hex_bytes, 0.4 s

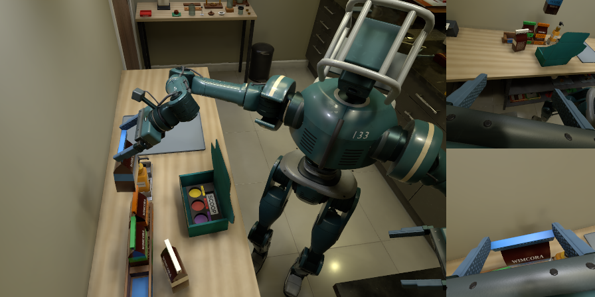R -248 563 564, -83 56 -6, -10 -4 99, 103. L 447 646 292, -85 51 14, 17 0 99, 110. Base. Camera 997, 3 72 70, 100 -5 0

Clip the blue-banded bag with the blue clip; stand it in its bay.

7943496EB99177470227B800800800800800800000800800800
